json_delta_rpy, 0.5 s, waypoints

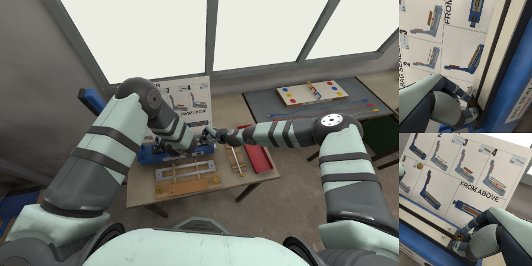R 517 16 92, -12 50 -86, 96 26 1, 7, tips 13 26 104, 13 54 105, 5 37 62, -8 34 55. L 465 210 92, -11 49 -86, -97 -26 -2, 4, tips 13 -27 103, 13 -50 104, 5 -37 61, -8 -34 54. Base. Head 4 57. Camera 125 4 757, 54 4 -84, 7 -100 0

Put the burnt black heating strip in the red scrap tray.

{"right": {"position": {"x": -0.2, "y": 0.3, "z": -1.6}, "rotation": {"roll": -0.1, "pitch": 0.0, "yaw": 0.0}, "grip": 0.00, "thumb": {"thumb_x": -0.1, "thumb_y": 6.3, "thumb_z": -1.2}, "index": {"index_x": 1.2, "index_y": -5.2, "index_z": -1.3}, "middle": {"middle_x": 0.0, "middle_y": 0.0, "middle_z": 0.7}, "ring": {"ring_x": 0.0, "ring_y": -0.5, "ring_z": -0.1}}, "left": {"position": {"x": -0.3, "y": 0.6, "z": -1.6}, "rotation": {"roll": -0.1, "pitch": 0.1, "yaw": 0.0}, "grip": 0.09, "thumb": {"thumb_x": -0.1, "thumb_y": 4.0, "thumb_z": 1.0}, "index": {"index_x": -0.6, "index_y": 0.9, "index_z": 1.0}, "middle": {"middle_x": -0.2, "middle_y": 0.1, "middle_z": 2.1}, "ring": {"ring_x": -0.8, "ring_y": 0.1, "ring_z": 1.6}}}
